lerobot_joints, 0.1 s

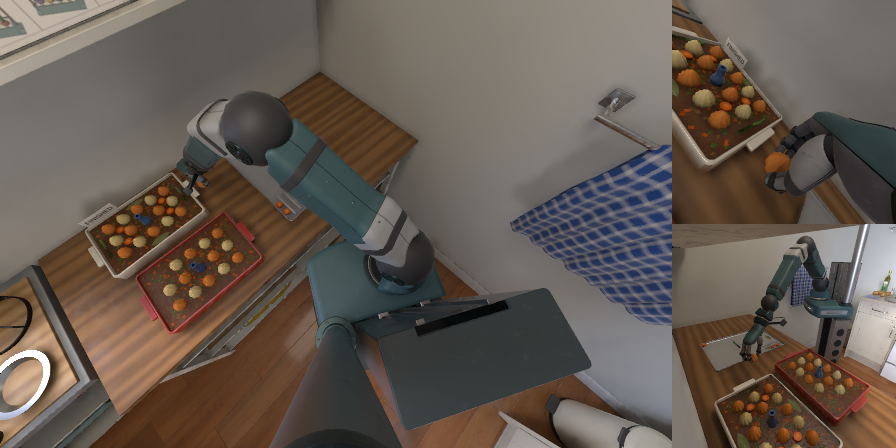R joints -46 49 86 3 1, 522 507 115, 4 6 -100, 70 71 7, 29, tips 16 23 125, 21 66 125, 4 68 126. Torso joints 644. Base. Camera -6 159 790, 35 -9 -93, -25 -97 0
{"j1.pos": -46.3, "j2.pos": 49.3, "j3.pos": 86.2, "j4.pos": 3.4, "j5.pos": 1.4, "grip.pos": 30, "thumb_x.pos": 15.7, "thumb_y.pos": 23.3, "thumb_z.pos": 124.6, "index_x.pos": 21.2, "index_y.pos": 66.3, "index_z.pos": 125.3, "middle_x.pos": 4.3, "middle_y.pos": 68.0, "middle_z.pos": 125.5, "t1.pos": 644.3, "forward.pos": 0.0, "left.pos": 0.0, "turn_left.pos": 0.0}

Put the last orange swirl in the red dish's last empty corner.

{"j1.pos": -50.9, "j2.pos": 48.4, "j3.pos": 87.9, "j4.pos": 2.8, "j5.pos": 1.8, "grip.pos": 15, "thumb_x.pos": 17.8, "thumb_y.pos": 40.4, "thumb_z.pos": 120.6, "index_x.pos": 20.5, "index_y.pos": 55.4, "index_z.pos": 122.3, "middle_x.pos": 4.5, "middle_y.pos": 62.3, "middle_z.pos": 124.0, "t1.pos": 644.2, "forward.pos": 0.0, "left.pos": 0.0, "turn_left.pos": 0.0}
